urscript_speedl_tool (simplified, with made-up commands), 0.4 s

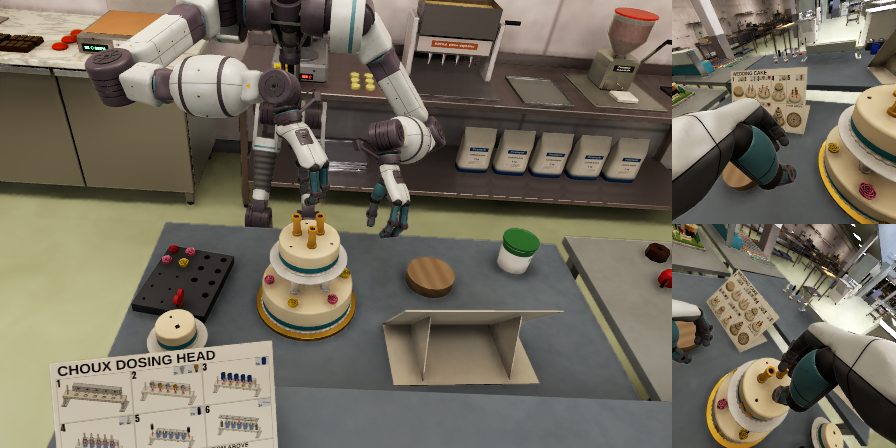R -13 679 1004, 0 100 0, 53 0 -85, 28, tips 21 34 153, 30 82 154, 6 82 154. L 183 830 1082, -27 94 -22, -61 1 79, 37, tips 22 -29 154, 30 -87 155, 6 -87 154. Base. Camera 1021, 5 61 79, 100 -8 0

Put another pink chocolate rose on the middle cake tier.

right: speedl(in_tool([-0.134, -0.152, 0.083, 0.01, 0.00, -0.15]), a=5)
right: rq_move(191)
right: set_thumb([0.000, 0.000, 0.000])
right: set_index([-0.003, -0.001, -0.001])
right: set_middle([0.000, 0.000, 0.000])
left: speedl(in_tool([0.000, 0.000, 0.000, 0.00, 0.00, 0.00]), a=5)
left: rq_move(175)
left: set_thumb([0.000, 0.000, 0.000])
left: set_index([0.000, 0.000, 0.000])
left: set_middle([0.000, 0.000, 0.000])
set_base([0.000, 0.000, 0.000])
